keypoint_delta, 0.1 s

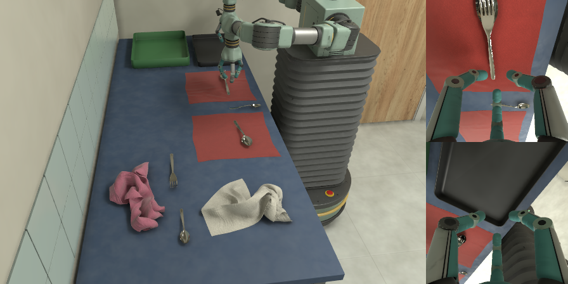R 80 756 1867, 0 100 -1, 99 0 13, 49, tips 0 -33 146, 28 16 146, -28 16 146. L 82 799 1538, 0 100 0, 82 0 57, 39, tips 0 28 147, 24 -14 146, -24 -14 147. Base. Camera 874, 0 61 80, 100 0 0

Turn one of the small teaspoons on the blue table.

R500500500495500500504500501t500500500i500500500m500500500 L509500479497500510503500488t500501500i500501500m500500500 B500500500
